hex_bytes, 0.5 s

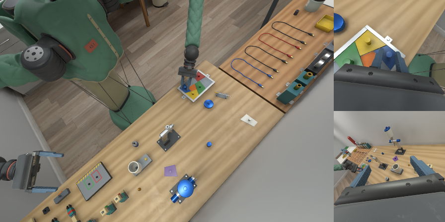R -477 561 20, 94 33 -5, -14 27 -95, 110. L 7 878 541, -23 72 -66, -94 0 33, 32. Base. Camera 911, -11 91 39, 99 12 0

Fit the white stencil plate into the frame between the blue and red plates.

8007FE7FB800800800000A376836389BC839656986800800800
